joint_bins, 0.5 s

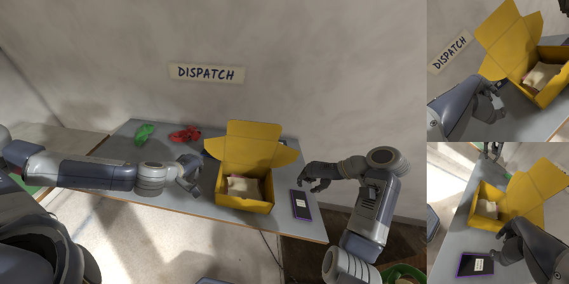R joints 30 39 -7 85 48 -115 -67, 486 -277 167, 0 1 -100, 40 92 1, 15, tips 15 25 125, 15 68 125, 6 43 74, -10 40 66, -21 39 59. L joints 57 98 -111 129 27 -50 85, 443 135 201, 22 -6 -97, -93 29 -23, 15, tips 15 -25 124, 16 -69 125, 6 -43 74, -10 -40 66, -21 -39 60. Torso joints 615. Base. Head 10 42. Camera 116 15 682, 73 13 -67, 17 -98 0

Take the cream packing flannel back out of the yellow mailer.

134 132 122 119 130 128 119 41 128 128 128 128 128 128 128 128 128 128 128 128 128 128 128 137 128 128 134 123 129 130 41 128 128 128 128 128 128 128 128 128 128 128 128 128 128 128 127 128 128 128 128 128
